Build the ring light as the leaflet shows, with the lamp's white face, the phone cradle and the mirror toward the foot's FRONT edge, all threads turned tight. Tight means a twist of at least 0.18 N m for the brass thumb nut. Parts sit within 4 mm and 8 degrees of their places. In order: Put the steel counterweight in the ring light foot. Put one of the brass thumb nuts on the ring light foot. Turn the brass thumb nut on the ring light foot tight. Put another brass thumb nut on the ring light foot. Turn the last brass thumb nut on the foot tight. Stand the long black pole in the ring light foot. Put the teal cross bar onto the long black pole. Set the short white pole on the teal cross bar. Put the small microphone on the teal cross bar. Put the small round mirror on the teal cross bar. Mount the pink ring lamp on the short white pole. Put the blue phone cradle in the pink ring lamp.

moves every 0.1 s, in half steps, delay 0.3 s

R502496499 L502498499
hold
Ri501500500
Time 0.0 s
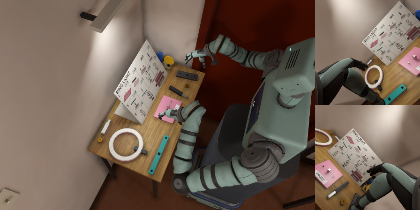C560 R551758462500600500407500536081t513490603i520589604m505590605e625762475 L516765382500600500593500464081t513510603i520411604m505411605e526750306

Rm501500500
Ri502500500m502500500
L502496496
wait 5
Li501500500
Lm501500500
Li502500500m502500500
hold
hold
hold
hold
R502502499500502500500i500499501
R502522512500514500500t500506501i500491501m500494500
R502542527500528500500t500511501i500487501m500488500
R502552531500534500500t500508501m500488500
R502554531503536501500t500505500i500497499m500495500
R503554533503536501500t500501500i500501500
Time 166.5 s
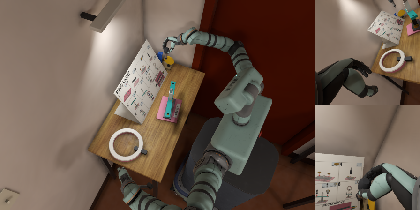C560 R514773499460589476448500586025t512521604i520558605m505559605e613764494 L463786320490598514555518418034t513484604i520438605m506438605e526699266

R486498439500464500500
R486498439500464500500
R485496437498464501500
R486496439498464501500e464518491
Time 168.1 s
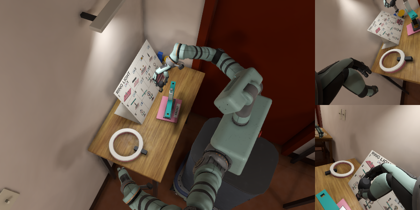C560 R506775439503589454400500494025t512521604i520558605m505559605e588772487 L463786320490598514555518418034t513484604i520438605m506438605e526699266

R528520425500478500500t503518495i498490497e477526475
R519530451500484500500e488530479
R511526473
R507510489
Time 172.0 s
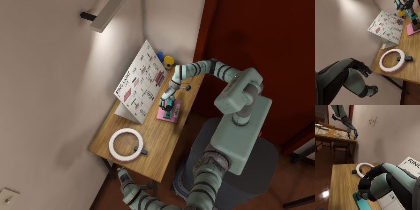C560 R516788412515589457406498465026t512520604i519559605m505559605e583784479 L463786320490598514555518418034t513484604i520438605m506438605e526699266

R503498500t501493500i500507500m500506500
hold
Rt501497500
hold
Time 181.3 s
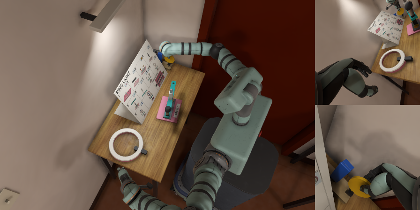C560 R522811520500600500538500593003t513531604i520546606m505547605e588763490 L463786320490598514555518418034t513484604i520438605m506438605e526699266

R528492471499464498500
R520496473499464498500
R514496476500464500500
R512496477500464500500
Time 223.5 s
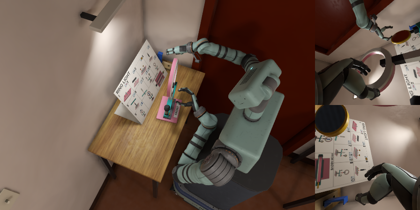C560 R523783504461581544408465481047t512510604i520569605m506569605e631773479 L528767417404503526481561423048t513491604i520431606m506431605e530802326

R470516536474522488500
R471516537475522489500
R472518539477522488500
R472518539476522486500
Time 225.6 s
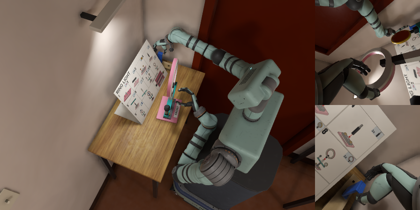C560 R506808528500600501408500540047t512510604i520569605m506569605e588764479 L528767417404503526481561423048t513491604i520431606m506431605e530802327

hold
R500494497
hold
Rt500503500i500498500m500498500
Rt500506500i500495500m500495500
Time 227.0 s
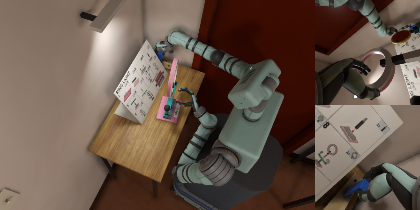C560 R506811528500600501408500540030t512517604i520560605m506560605e588765478 L528767417404503526481561423048t513491604i520431606m506431605e530802327

Rt502516497i500495498m499496498
Rt502518496i499493498m499494497
Rt501517496i499492498m499492497
Ri499491498
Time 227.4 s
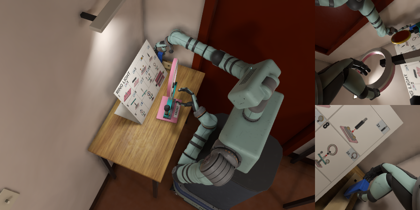C560 R506811528500600501408500540030t512516604i520558606m506558605e588765478 L528767417404503526481561423048t513491604i520431606m506431605e530802327

hold
hold
hold
hold
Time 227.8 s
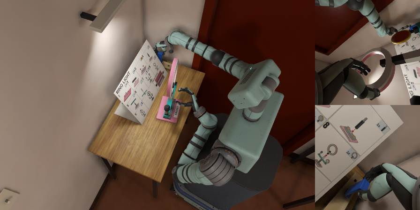C560 R506811528500600501408500540027t512518604i520558605m505558605e588765478 L528767417404503526481561423048t513491604i520431606m506431605e530802327

hold
R502494496
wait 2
R500486497
R500476497
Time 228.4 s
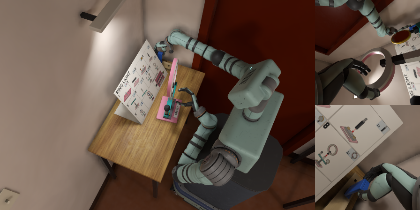C560 R506811528500600501408500540027t512518604i520558605m505558605e588765478 L528767417404503526481561423048t513491604i520431606m506431605e530802327

R502468496
R505464493
R522464482496508498500
R543464467492514496500 L503498497498500501500
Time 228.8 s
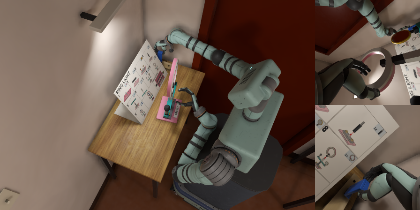C560 R506808528500600501408500540027t512518604i520558605m505558605e588765478 L528767417404503526481561423048t513491604i520431606m506431605e530802327

R563472453488520495500 L507500499488506507500
R578478443485526494500 L510502500476510512500
R581480441482530494500 L510504500472512513500
R576480442482530494500 L510504502470512514500e466484500
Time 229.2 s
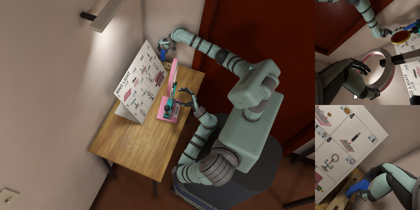C560 R512801523501600497412503547027t512518604i520558605m505558605e595766480 L528767417404502527480559422048t513491604i520431606m506431605e530802327

R571482444482528491500 L510504502470512514500e467484501
R565482446482528491500 L511504501469512513500e473486502
R557482450482530491500 L511506501469512513500e474486503
R551480452481530493500 L510504502472512513500
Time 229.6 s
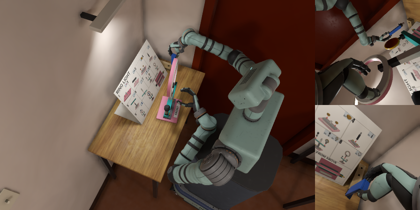C560 R529797510503599485424512564027t512518604i520558605m505558605e613770482 L531769418406499535467538414048t513491604i520431606m506431605e524799326

R544480456481530493500 L508504501472512513500
R535480458482532491500 L510504500470512514500
R528480461482532491500 L510502502470512514500
R523480462481530493500 L510502502471512511500
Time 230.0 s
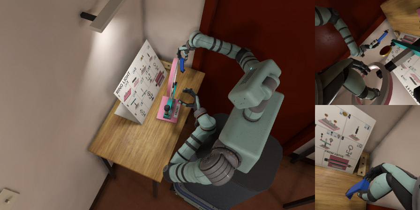C560 R541794500503596472441525577027t512518604i520558605m505558605e623767484 L533770419410499544456514411048t513491604i520431606m506431605e518796326

R522480461481530493500 L511504501471512511500
R522480461481532493500 L511504501470512514500e481482521
R521478462481532493500 L510502502470512514500
R522480464482530491500e508468509 L510502502470512514500
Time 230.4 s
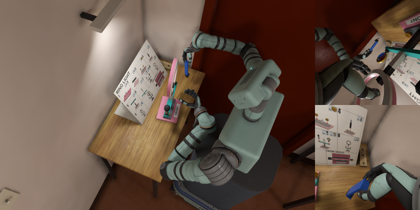C560 R547790491500591459462538584027t512518604i520558605m505558605e628760486 L535772420415501552448489415048t513491604i520431606m506431605e515793329

R521480462482530491500 L513504503472512513500
R519480461482532494500 L517506504471512511500
R515480462482532494500 L519508507469512513500
R512482461484530493500 L522510508470512514500
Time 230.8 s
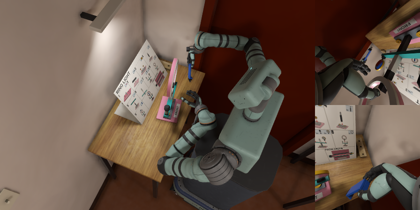C560 R551786483494585448485551585027t512518604i520558605m505558605e631752489 L538773422420504560443465426048t513491604i520431606m506431605e512790334

R508484460484528493500 L525512511470512514500
R505484459482528494500 L529514513470512514500
R502486459482528494500e494488502 L533516514471512511500
R500486459484528493500 L534518516471512511500
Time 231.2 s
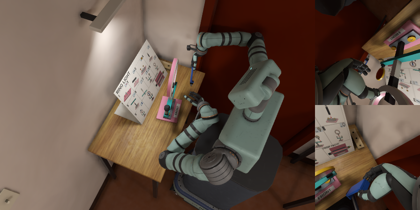C560 R554783474484579440507561579027t512518604i520558605m505558605e633744490 L542776424425511565442443442048t513491604i520431606m506431605e513789341

R495486457485528494500 L522518521478510511500
R493488457485528494500e485470504 L508514522485506507500
R490488454484526493500e488430507 L500508513491504502500
R491488455484526493500e485404504
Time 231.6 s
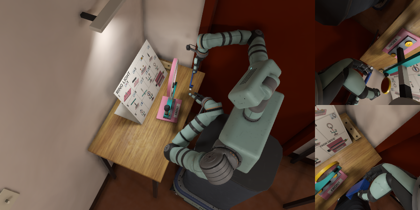C560 R554780466474572435526570567027t512518604i520558605m505558605e632740491 L549781428430518568444427462048t513491604i520431606m506431605e520788349

R493488457485528494500e482394497 L500498497500500500500e497496503
R493486457485528494500e480396491
R494486458485528494500e472400485
R496488461486526496500e473410480
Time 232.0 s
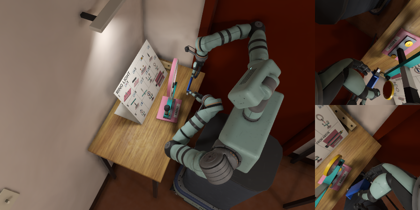C560 R551779456464566433543575551027t512518604i520558605m505558605e628727492 L549783431431521569444424467048t513491604i520431606m506431605e520787353

R498492478492516496500i498491498m501493498e484446487 L500496497
Re491482495
R502496499500500500500
hold
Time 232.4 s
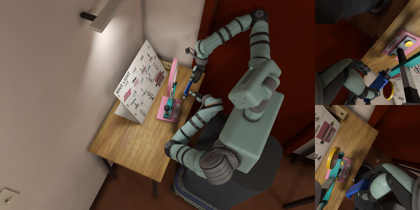C560 R549776448453560435554578533027t512518604i520558605m505558605e623706489 L549783431430521569445424467048t513491604i520431606m506431605e520786353

hold
hold
hold
R500498497
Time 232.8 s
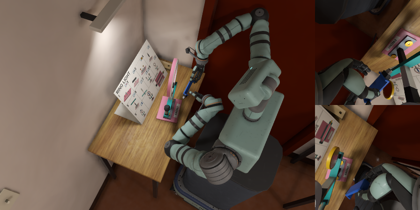C560 R549776448453560435554578532027t512518604i519558605m506558605e622703488 L549783431431521569445424467048t513491604i520431606m506431605e520786353

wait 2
L492500509500496500500
L483504520498492501500
L479504522500492503500
L480502519500494503500
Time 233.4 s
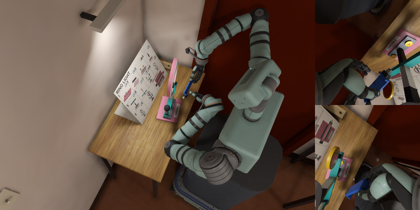C560 R549776448453560435554578532027t512518604i519558605m506558605e622703488 L549783431430521569445424467048t513491604i520431606m506431605e520786353

L482500515
L485500510500500500500
L491500505
hold
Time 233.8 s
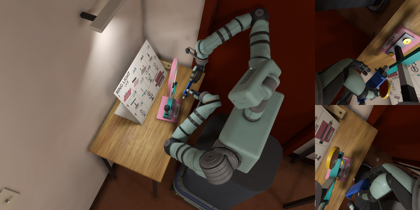C560 R549776448453560435554578532027t512518604i519558605m506558605e622703488 L545784436427520565448422465048t513491604i520431606m506431605e520784355

hold
Lt500497500i500502500m499502500
Lt500494500i500505500m499505500
hold
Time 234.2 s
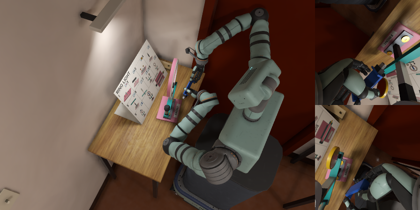C560 R549776448453560435554578532027t512518604i519558605m506558605e622703488 L543785438426520565448422465048t513491604i520431606m506431605e518783355

Lt500495500i500505500m500505500
Lt500496500i500506500m500505500
Lt500496500i500506500m500505500
Lt500496500i500506500m500505500
Lt500496500i500506500m500505500
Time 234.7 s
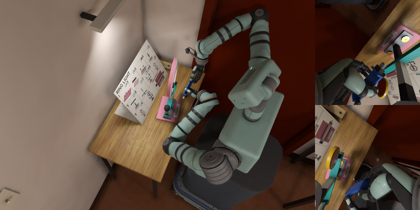C560 R549776448453560435554578532027t512518604i519558605m506558605e622703488 L543785438427520565448422465037t513485604i520436606m505436605e518783355

Lt500501500i500501500m500502500
Lt500494499i499503499m500502499
Lt501488497i499506498m500504498
Rt503517496i500492498m499493498 Lt501482496i499509498m500507498
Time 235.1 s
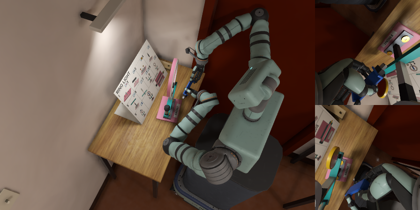C560 R549776448453560435554578532027t512518604i519558605m506558605e622703488 L543785438427520565448422465029t513483605i521442606m505441606e518783355

Lm500507498
Li499510497m500508497
hold
hold
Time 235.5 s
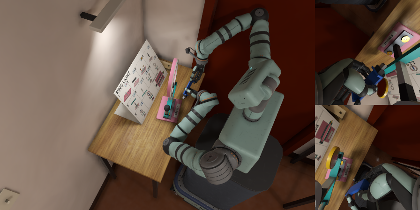C560 R549776448453560435554578532027t512518604i520558605m506558605e622703488 L543785438427520565448422465027t513482604i520442606m505441605e518783355

Rt501510498i499495499m499496499 Li498509498
Rt500501500i500499500m500499500
Rt500499500i500501500m500501500
Rt500499500i500502500m500502500
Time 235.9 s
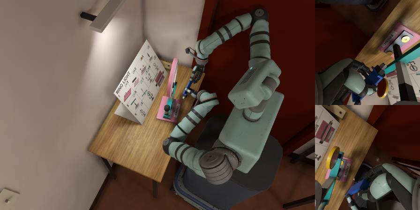C560 R549776448453560435554578532027t513518604i520558605m506558605e622703488 L543785438427520565447422465027t513482604i521443605m506442605e518783355

Rt500499500i500502500m500503500
Rt500498500i500503500m500503500
Rt500492500i500509500m500508500
Rt500492500i500509500m500509500
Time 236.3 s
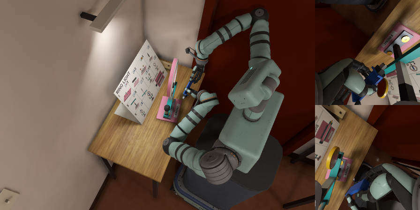C560 R549776448453560435554578532031t512516604i520559606m506559605e622703488 L543785438427520565448422465027t513482604i520442605m506442605e518783355

Rt500495500
hold
hold
hold
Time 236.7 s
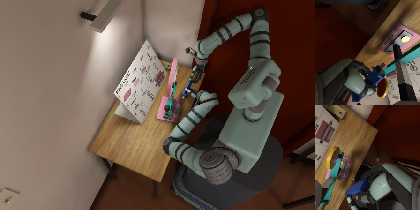C560 R549776448453560435554578532045t512510605i520567606m506568605e622703488 L543785438427520565448422465027t513482604i520442605m506442605e518783355

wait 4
R507490505
R519474520
R530462530503496500500
R537456529507490502500
R538454518511482504500 L500494497506496498500
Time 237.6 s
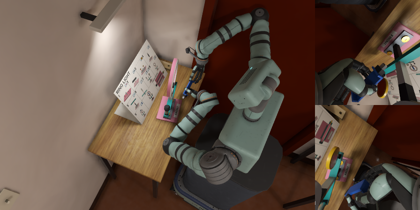C560 R550776449453560435554578532048t512509604i520569606m506570605e623703488 L542785438427520565447422465027t513482604i520442605m506442605e518783355

R538458505514474504500 L496486495519490495500
R529468497512476505500 L493478495528486493500
R513482497507486502500 L492476494529482491500
L493478495529482491500
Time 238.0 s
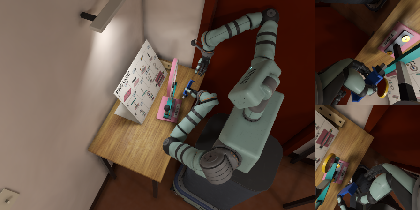C560 R557767455456562435550577540048t512509604i520569606m506570605e635702486 L543784438426520564447423463027t513482604i520442605m506442605e518783355

R500498497 L493478498530482493500
L493476498530482493500
L495476497529484491500
L495476494529484491500
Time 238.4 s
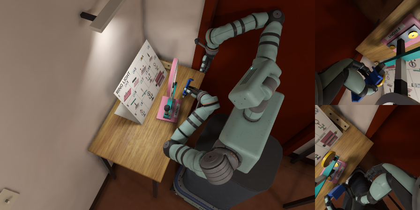C560 R561763455463565434543575550048t512509604i520569606m506570605e639702484 L541780437420513559449435444027t513482604i520442605m506442605e519786353

L493476495530482493500
L492474496532482492500
L489470496530482493500
L488462495529482491500t502483496i500509498m499507498
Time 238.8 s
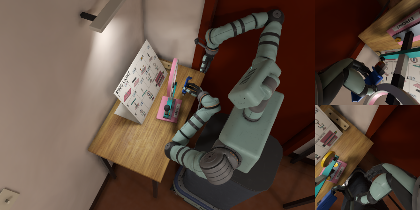C560 R561763455463565434544575549048t512509604i520569606m506570605e639702484 L539775437413505549454455423027t513482604i520442605m506442605e521788351

L485452494529484491500
L478444492529484494500e494488515
L472440492526484494500e479474522
L466446497522488495500e480476517
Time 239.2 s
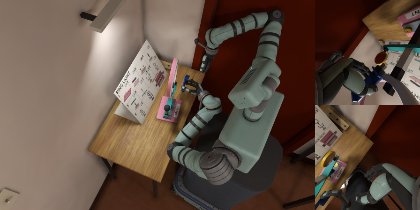C560 R561763455463565434544575549048t512509604i520569606m506570605e639702484 L536768436407501537464478409027t513482604i520442605m505442605e524790351

L460458502516492497500e480482507
L454472504509494498500e476484499
L451484507504498499500e469484494
L461492506e472486492
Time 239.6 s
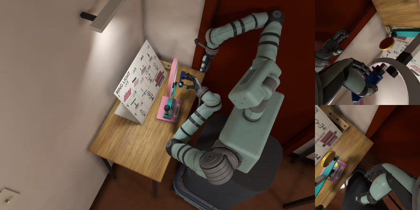C560 R561763455463565434544575549048t512509604i520569606m506570605e639702484 L530757435404500526474497404027t513482604i521442606m505442605e522786355

L480498501e486492496
hold
hold
hold
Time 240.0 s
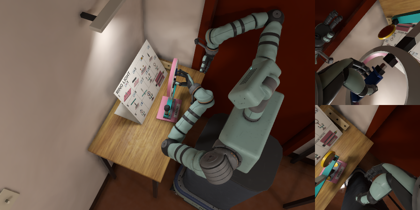C560 R561763455463565434544575549048t512509604i520569606m506570605e639702484 L520753437403500524476502403027t513482604i521442606m505442605e516783354

hold
hold
hold
hold
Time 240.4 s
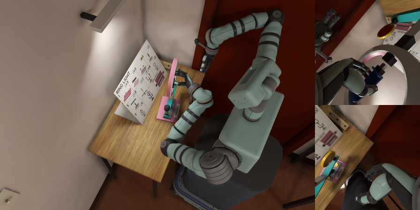C560 R561763455463565434544575549048t512509604i520569606m506570605e639702484 L519753437403500524476502403027t513482604i521442606m505442605e515783353

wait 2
L502498499500500497500
L502500499
L503500497499498498500
hold
L500500497
L500502497
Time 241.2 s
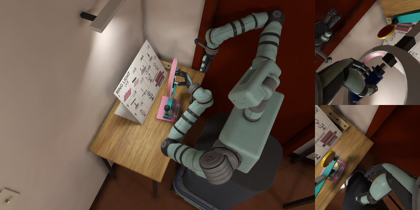C560 R561763455463565434544575549048t512509604i520569606m506570605e639702484 L519754438403501524476502403027t513482604i521442606m505442605e516783354

L500502497
L500506497
L500514497
L502518496
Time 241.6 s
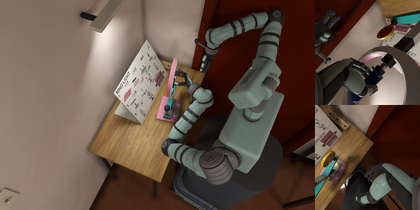C560 R561763455463565434544575549048t512509604i520569606m506570605e639702484 L520755438403502523477502403027t513482604i521442606m505442605e517783354

L502510496
hold
hold
hold
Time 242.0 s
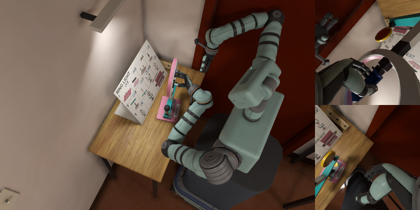C560 R561763455463565434544575549048t512509604i520569606m506570605e639702484 L520758438403502523477501403027t513482604i521442606m505442605e516784352

hold
L500498497
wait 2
Lt501491498i499505499m500504499
Lt500499500i500501500m500501500
Lt500501500i500499500m500499500
Lt500501500i500498500m500498500
Lt500501500i500497500m500497500
Lt500502500i500497500m500497500
Lt500507500i500492500m500493500
Lt500505500
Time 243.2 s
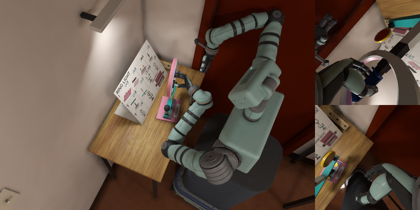C560 R561763455463565434544575549048t512509604i520569606m506570605e639702484 L520758438403502523477501403031t513484605i521440606m505440605e516784352

hold
Li499498500
hold
hold
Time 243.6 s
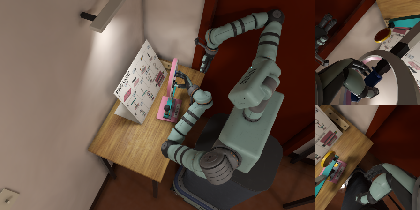C560 R561763455463565434544575549048t512509604i520569606m506570605e639702484 L520758438403502523477501403043t512489605i521433606m505434605e516784352

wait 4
L512496495
L532492489
L550488479
L561486467e526508512
